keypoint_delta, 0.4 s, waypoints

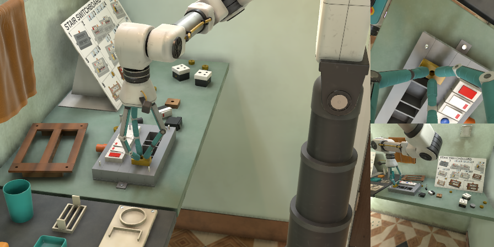R -113 720 1123, 0 100 0, -98 0 20, 10, tips 0 -12 199, 10 6 199, -10 6 199. Base. Camera 779, 0 49 87, 100 1 0

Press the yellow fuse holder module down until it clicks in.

R500510500506499498497500500t500500500i503502502m498501502 B500500500
